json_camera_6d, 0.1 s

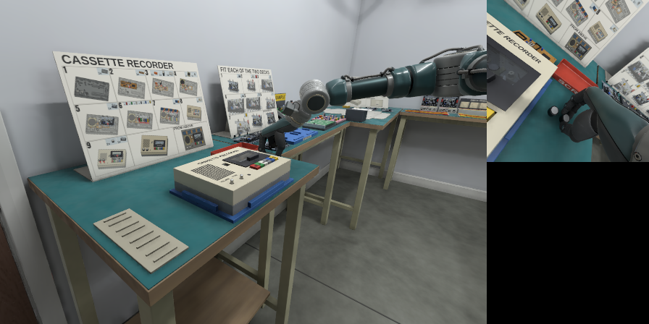R 85 -8 730, -4 94 33, -80 -23 56, 11, tips 15 33 124, 23 60 125, 7 59 125, -10 43 56, -22 41 51. Base. Camera 253, 3 -94 -34
{"arm": {"position": [0.085, -0.008, 0.730], "rotation": [-0.602, 0.240, -0.761, -0.797, -0.228, 0.559], "gripper": 0.011, "thumb": [0.015, 0.033, 0.124], "index": [0.023, 0.060, 0.125], "middle": [0.007, 0.059, 0.125], "ring": [-0.010, 0.043, 0.056], "little": [-0.022, 0.041, 0.051]}, "base": [0.000, 0.000, 0.000]}

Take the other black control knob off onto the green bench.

{"arm": {"position": [0.085, -0.007, 0.730], "rotation": [-0.602, 0.240, -0.761, -0.797, -0.227, 0.559], "gripper": 0.014, "thumb": [0.015, 0.032, 0.124], "index": [0.023, 0.062, 0.125], "middle": [0.007, 0.061, 0.125], "ring": [-0.010, 0.044, 0.055], "little": [-0.021, 0.041, 0.051]}, "base": [0.000, 0.000, 0.000]}
